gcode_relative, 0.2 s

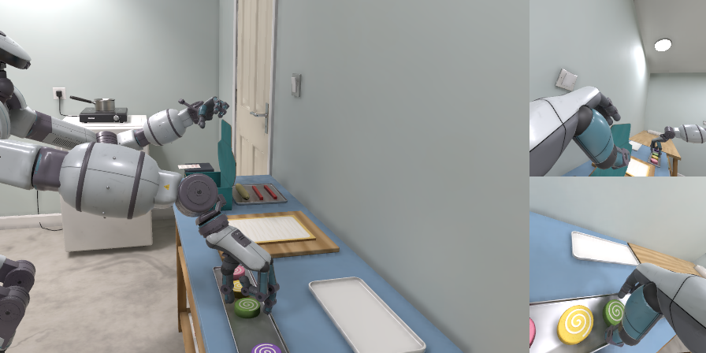R 736 -842 31, 0 0 -100, 71 -71 0, 44, tips 22 14 154, 22 102 155, 9 54 93. L 872 51 296, -29 -88 -37, -60 47 -65, 63, tips 21 -16 153, 30 -99 155, 6 -100 154. Base. Camera 459 -1631 531, 35 90 -26, 94 -35 3

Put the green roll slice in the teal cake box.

T1 G91 G1 X0.0 Y0.0 Z0.0 A0.0 B0.0 C0.0 S36.6
T1 M100 (thumb) -0.1 3.1 0.0
T1 M100 (index) 0.0 -2.1 0.0
T2 G91 G1 X0.0 Y0.0 Z0.0 A0.0 B0.0 C0.0 S63.4
